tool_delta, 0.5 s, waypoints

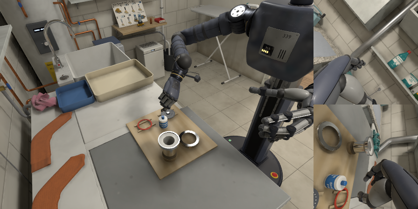R -14 542 636, -62 79 -3, 3 -1 -100, 15, tips 15 26 124, 15 69 126, 6 44 74, -10 40 66, -21 39 60. L 203 266 299, -98 2 19, 19 4 98, 96, tips 15 12 123, 21 -106 124, 4 -106 125, -13 -107 122, -28 -104 102. Base. Camera 684, -5 64 77, 100 8 0

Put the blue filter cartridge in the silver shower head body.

R534500545500500500501t500502500i500499500m500500500r500501499l500500500 L500499500 B500500500
